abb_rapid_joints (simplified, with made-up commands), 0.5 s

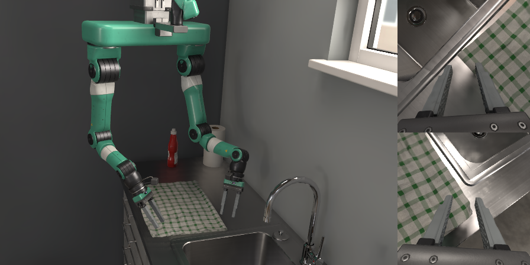R joints -5 -17 101 -157 54 -40, 289 -101 60, 48 35 -81, 59 -81 0, 40. L joints 13 9 80 -157 80 -71, 363 185 60, 24 -35 -91, -83 -56 0, 40. Torso joints 529. Base. Camera 1517 -785 927, -78 54 -33, 55 83 6
T_ROB_R: MoveAbsJ [-4.7,-17.1,100.7,-157.5,53.7,-39.9], v10, fine, tool0;
T_ROB_R: g_MoveTo 40.0;
T_ROB_L: MoveAbsJ [12.8,8.9,79.6,-156.5,79.9,-71.2], v10, fine, tool0;
T_ROB_L: g_MoveTo 40.5;
Set_torso [528.7];
Set_base [0.0,0.0,0.0];

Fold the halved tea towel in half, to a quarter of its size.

T_ROB_R: MoveAbsJ [-4.7,-17.1,100.7,-157.6,53.7,-39.8], v30, fine, tool0;
T_ROB_L: MoveAbsJ [12.9,8.8,79.7,-156.4,79.9,-71.2], v50, fine, tool0;
Set_base [4.0,9.5,-4.0];
